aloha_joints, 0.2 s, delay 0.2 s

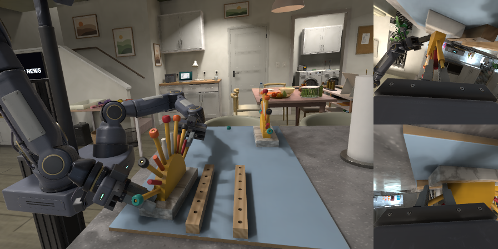R joints 34 15 -2 132 111 34 -164, 448 -303 55, 80 26 -54, -31 95 1, 30. L joints 40 73 69 101 -7 30 -71, 476 -52 116, 2 -98 -17, 97 6 -22, 11. Torso joints 529. Base. Camera 668 -750 361, -25 94 -25, 97 24 -7
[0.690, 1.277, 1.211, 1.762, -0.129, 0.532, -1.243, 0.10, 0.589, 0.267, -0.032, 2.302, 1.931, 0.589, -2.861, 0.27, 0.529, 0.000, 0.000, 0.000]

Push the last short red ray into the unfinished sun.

[0.641, 1.294, 1.183, 1.758, -0.141, 0.487, -1.239, 0.00, 0.579, 0.287, -0.034, 2.298, 1.945, 0.556, -2.884, 0.28, 0.528, 0.000, 0.000, 0.000]
